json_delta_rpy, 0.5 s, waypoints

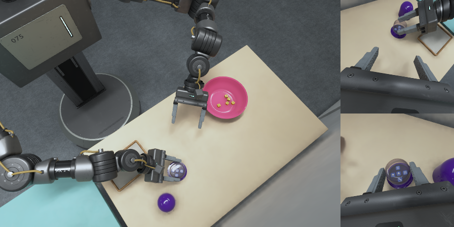R 699 98 40, 55 58 -60, 72 -69 0, 58. L 593 227 108, 51 -59 -63, -76 -65 0, 86. Base. Camera 764 10 957, -26 21 -94, 62 79 1

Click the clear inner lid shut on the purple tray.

{"right": {"position": {"x": 0.0, "y": 0.0, "z": -18.0}, "rotation": {"roll": 0.1, "pitch": 0.0, "yaw": 0.0}, "grip": 0.42}, "left": {"position": {"x": 0.4, "y": -0.8, "z": -0.2}}, "base": {"forward": 0.1, "left": 0.0, "turn_left": 0.0}}
